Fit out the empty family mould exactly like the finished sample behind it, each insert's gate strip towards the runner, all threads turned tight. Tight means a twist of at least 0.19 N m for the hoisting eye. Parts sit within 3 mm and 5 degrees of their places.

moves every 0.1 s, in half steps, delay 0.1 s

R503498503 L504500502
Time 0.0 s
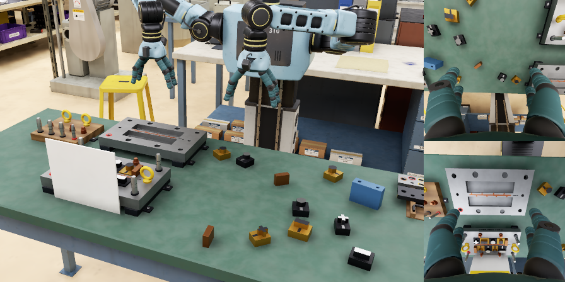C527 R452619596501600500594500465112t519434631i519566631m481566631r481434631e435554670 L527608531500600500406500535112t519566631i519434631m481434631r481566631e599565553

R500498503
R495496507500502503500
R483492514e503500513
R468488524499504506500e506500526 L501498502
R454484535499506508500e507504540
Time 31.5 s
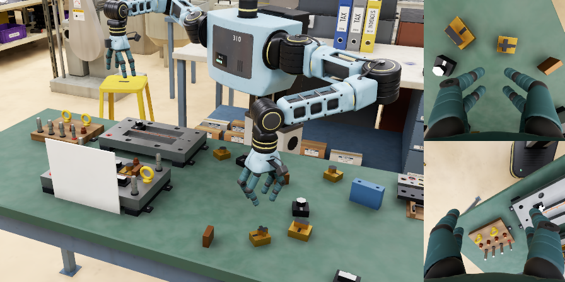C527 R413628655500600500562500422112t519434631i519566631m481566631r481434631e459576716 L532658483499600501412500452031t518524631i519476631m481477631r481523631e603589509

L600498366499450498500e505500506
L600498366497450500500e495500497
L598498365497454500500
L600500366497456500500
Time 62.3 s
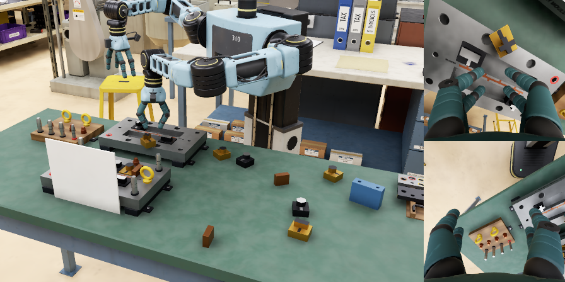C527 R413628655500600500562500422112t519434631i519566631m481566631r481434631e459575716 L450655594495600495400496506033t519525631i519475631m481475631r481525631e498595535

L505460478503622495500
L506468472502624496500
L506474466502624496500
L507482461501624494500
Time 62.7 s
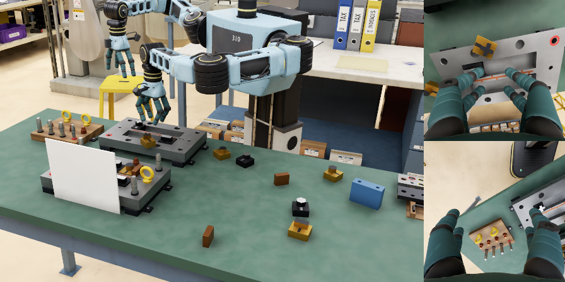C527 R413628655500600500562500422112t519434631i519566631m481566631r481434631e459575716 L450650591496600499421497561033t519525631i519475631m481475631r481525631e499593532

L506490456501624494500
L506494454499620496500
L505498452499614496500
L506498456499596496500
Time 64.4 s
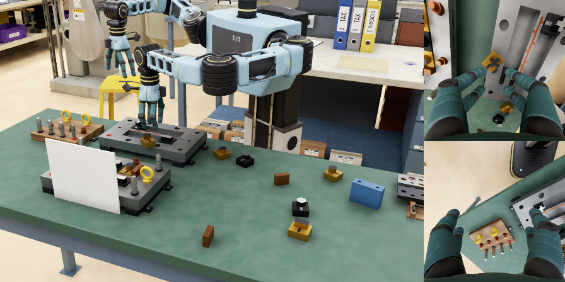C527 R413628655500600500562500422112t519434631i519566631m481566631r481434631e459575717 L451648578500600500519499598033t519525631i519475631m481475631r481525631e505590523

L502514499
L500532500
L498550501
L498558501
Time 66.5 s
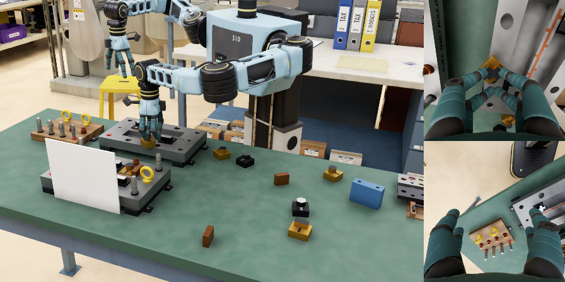C527 R413628655500600500562500422112t519434631i519566631m481566631r481434631e459575717 L451660578501600500519500598012t519513631i519484631m481494628r481506628e504596524

L501472504501460502500t500489496i500519493m500509496r500491496
L502466512500432503500t500488495i500520492m500510495r500490495
L501464520501408504500t500487495i500521491m500512494r500488494
L502468527501392504500t500486494i500522490m500513494r500487494
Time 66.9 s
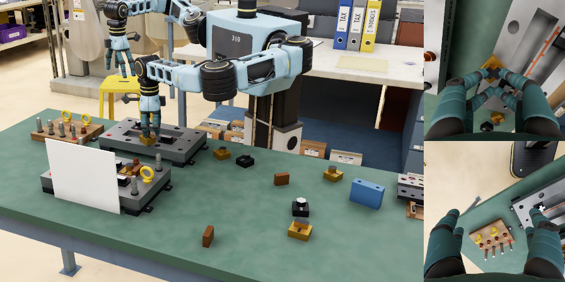C527 R413628655500600500562500422112t519434631i519566631m481566631r481434631e459575717 L450656579500600501488499599011t519512631i519485631m481494628r481506628e504594524

L500476531502384506500i500523489m500514493r500486493
L500486534501380507500t500485493i500524488m500515492r500485492
L498490535501378507500i500525488e486510524
L499494537499378506500i500524488
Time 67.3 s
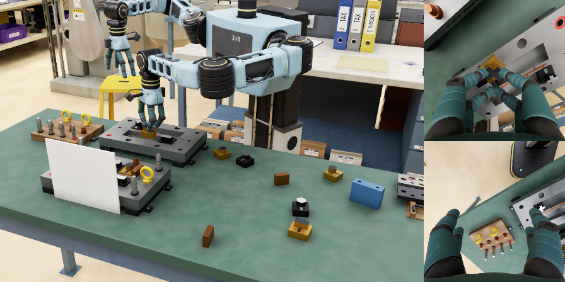C527 R413628655500600500562500422112t519434631i519566631m481566631r481434631e459575717 L450653584497600500437498577011t519512631i519485631m481495628r481505628e503594526

L499498537499378506500t500486494i500523489m500514493r500486493
L499502537497378505500
L499508537497380505500m500513493r500487493
L500516534495384504500
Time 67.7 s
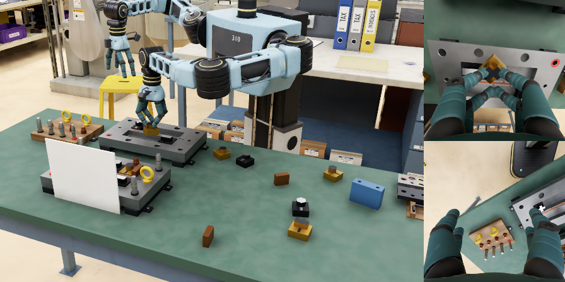C527 R413628655500600500562500422112t519434631i519566631m481566631r481434631e459575717 L449653590495600496402496521011t519512631i519485631m481495629r481505629e500596531

L500520528495400504500t500487494
L500522518497422503500i500522489
L500516510498450504500
L504510505500472503500
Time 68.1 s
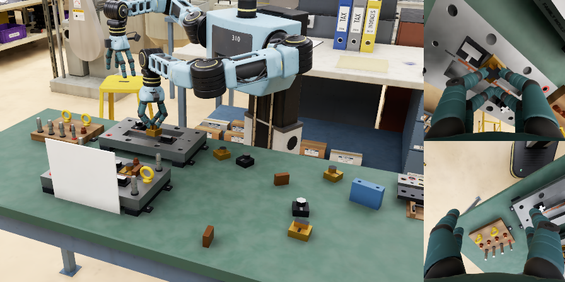C527 R413628655500600500562500422112t519434631i519566631m481566631r481434631e459575717 L449657594497600492405494468011t519512631i519485631m481495629r481506629e498598537

L504502502
hold
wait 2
L503500497502502499500
L505504496507502496500
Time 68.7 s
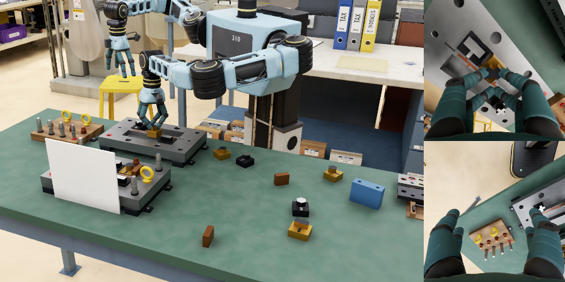C527 R413628655500600500562500422112t519434631i519566631m481566631r481434631e459575717 L449658594496600492408493460011t519512631i519485631m481495629r481506629e497599538

L506508495510502497500
L506508495510502497500
L506508498
hold
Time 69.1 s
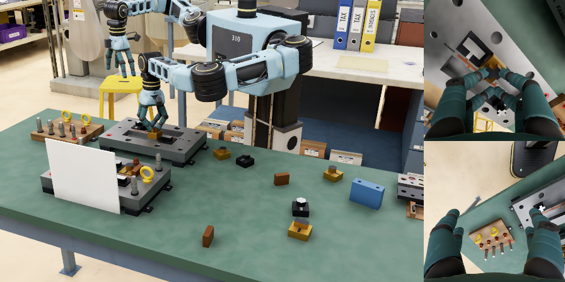C527 R413628655500600500562500422112t519434631i519566631m481566631r481434631e459575717 L449659594498600496408496461011t519512631i519485631m481495629r481506629e498600537

L504504502
L503504500503500497500
L502506499506500498500
L502506496510500497500
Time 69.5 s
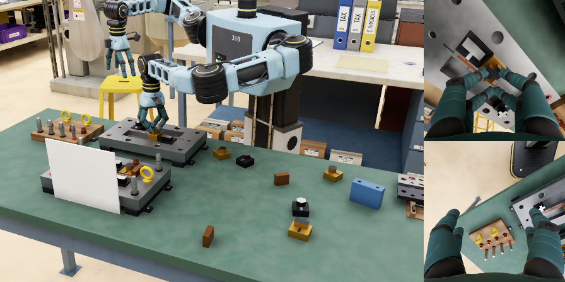C527 R413628655500600500562500422112t519434631i519566631m481566631r481434631e459575717 L449660594499600498408498461011t519512631i519485631m481495629r481506629e499601536

L501508494512500495500
L501508494510500497500
L502510496507498496500
L503508497
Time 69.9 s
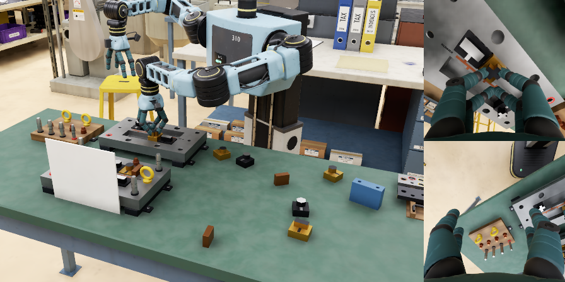C527 R413628655500600500562500422112t519434631i519566631m481566631r481434631e459575717 L449662593501600503408502461011t519512631i519485631m481495629r481506629e500603535

L504508499
L504506499
L506506498
L507502496
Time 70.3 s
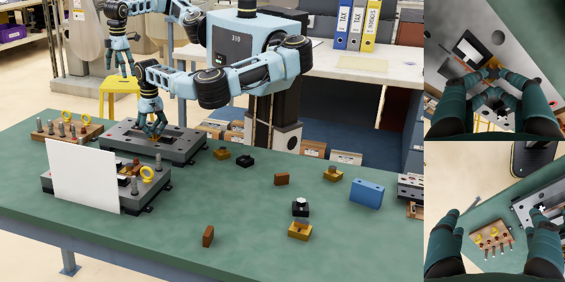C527 R413628655500600500562500422112t519434631i519566631m481566631r481434631e459575717 L449664593502600505408504461011t519512631i519485631m481495629r481506629e500604534

L510500497
hold
hold
Li500523489
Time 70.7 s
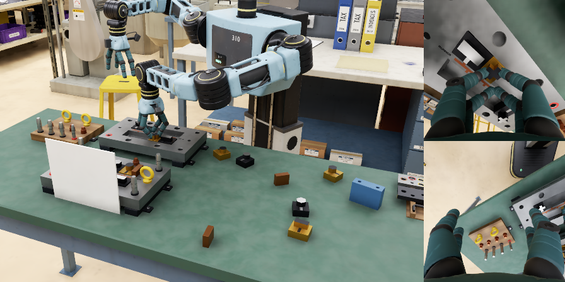C527 R413629655500600500562500422112t519434631i519566631m481566631r481434631e459575717 L449664593502600505408504461011t519513631i519485631m481495629r481506629e501604534

Lt500485494i500524488m500514492r500486492
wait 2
L506498498500500500500t500492497i500513495m500508496r500492496
Lt500500499i500499500m500500501r500500501
L506496498t500502500i500498500m500498500r500502500
L506490498t500504500i500496500m500496500r500504500
L506474495500502500500t500509500i500490500m500488501r500512501
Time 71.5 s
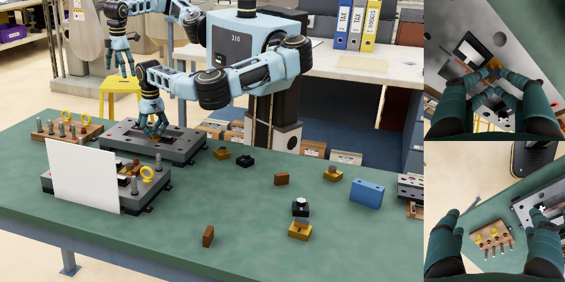C527 R413629655500600500562500422112t519434631i519566631m481566631r481434631e459575717 L450664593502600505408503461014t518515631i519484631m481493629r481507629e501604533

L511458485500506500500t500510499i500489499m500487501r500513501
L533456455500516500500t500508500i500494500m500488502r500512502
L556462420500528500500t500502500i500499500m500492501r500508501
L579476391500540500500t500499500
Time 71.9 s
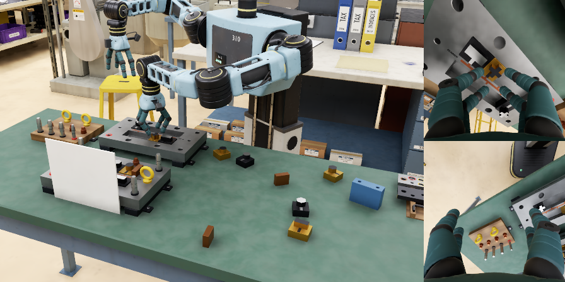C527 R413629655500600500562500422112t519434631i519566631m481566631r481434631e459575716 L451659591502600505407503464034t518525631i519475631m481481630r481519630e502602531

L592486375499550498500t500498500
L599494372497556500500i500501500
L600500373497562500500
L600500376497566500500
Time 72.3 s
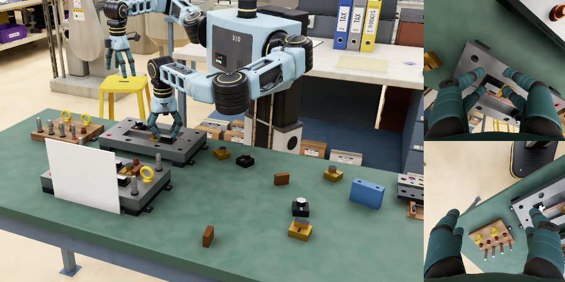C527 R413628655500600500562500422112t519434631i519566631m481566631r481434631e459575717 L464656573502600505401502487032t518524631i519476631m481477631r481523631e514600513

L600500379499570498500
L602500382499572498500
L602500385499574498500
L603500386497576500500
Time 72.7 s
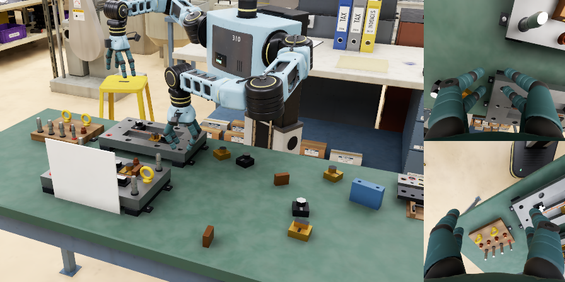C527 R413628655500600500562500422112t519434631i519566631m481566631r481434631e459575717 L479656553502600503403501524031t518524631i519476631m481477631r481523631e534597500

L603500389497578500500
L604502391497578500500
L607502394499578498500
L608502395500578500500
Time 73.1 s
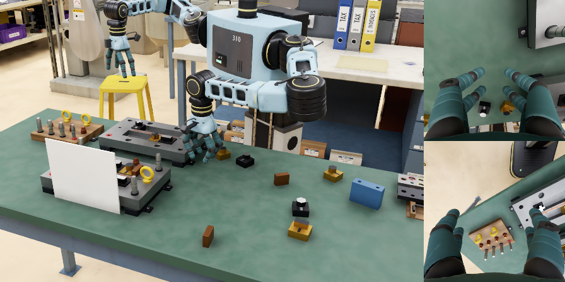C527 R413628655500600500562500422112t519434631i519566631m481566631r481434631e459575717 L495656535502600501421501562031t518524631i519476631m481477631r481523631e558594494

L608500395500578500500
L611500396498578501500
L612500397498578501500
L613500399498576501500
